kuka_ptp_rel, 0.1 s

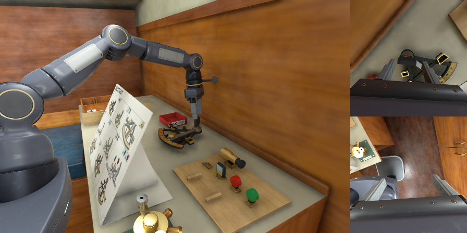R joints 12 -12 5 94 -19 95 -10, 300 -352 395, 0 0 -100, 0 -100 0, 110. L joints 29 54 13 46 -25 71 -51, 609 466 115, 9 -6 -99, -55 -83 0, 62. Torso joints 583. Base. Camera 365 -324 406, 17 92 -34, 98 -19 -3

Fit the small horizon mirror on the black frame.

L: PTP_REL {A1 -2.65, A2 -1.97, A3 -1.26, A4 4.25, A5 0.00, A6 -1.48, A7 7.03}
